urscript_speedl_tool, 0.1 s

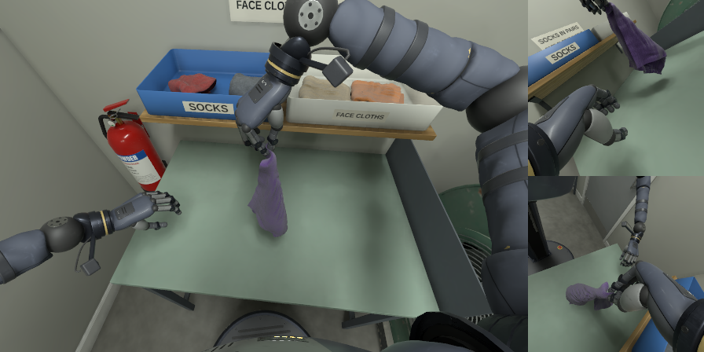R 5 304 315, 16 98 7, -91 18 -37, 0, tips 16 39 125, 21 52 126, 5 49 125, -13 47 122, -27 48 109. L -266 548 285, 40 87 30, -70 50 -52, 41, tips 15 -19 125, 21 -75 125, 4 -75 125, -12 -75 122, -27 -77 109. Base. Head -6 52. Camera 1489, 0 78 62, 100 0 0

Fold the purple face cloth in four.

speedl(in_tool([0.000, 0.000, 0.000, 0.00, 0.00, 0.00]), a=5) # right
rq_move(255) # right
set_thumb([0.000, 0.000, 0.000]) # right
set_index([0.000, 0.000, 0.000]) # right
set_middle([0.000, 0.000, 0.000]) # right
set_ring([0.000, 0.000, 0.000]) # right
set_little([0.000, 0.000, 0.000]) # right
speedl(in_tool([0.000, 0.000, 0.000, 0.00, 0.00, 0.00]), a=5) # left
rq_move(147) # left
set_thumb([0.000, 0.000, 0.000]) # left
set_index([0.000, 0.000, 0.000]) # left
set_middle([0.000, 0.000, 0.000]) # left
set_ring([0.000, 0.000, 0.000]) # left
set_little([0.000, 0.000, 0.000]) # left
set_base([0.000, 0.000, 0.00])
set_head([0.00, 0.00])
